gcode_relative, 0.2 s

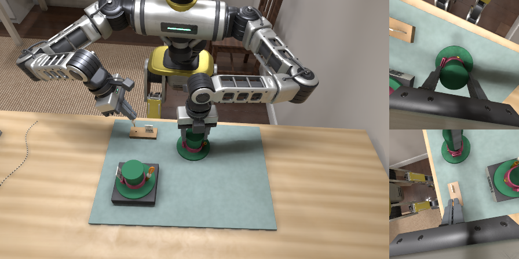R 367 -123 966, -4 42 -90, 100 0 -5, 1. L 399 75 922, 0 0 -100, -16 99 0, 58. Base. Camera 845 50 1567, -59 3 -81, -4 100 7

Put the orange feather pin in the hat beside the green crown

T1 G91 G1 X0.2 Y-0.1 Z11.1 A0.0 B0.0 C0.0 S0.0
T2 G91 G1 X-0.5 Y0.7 Z-0.1 A0.0 B0.0 C-16.8 S48.1
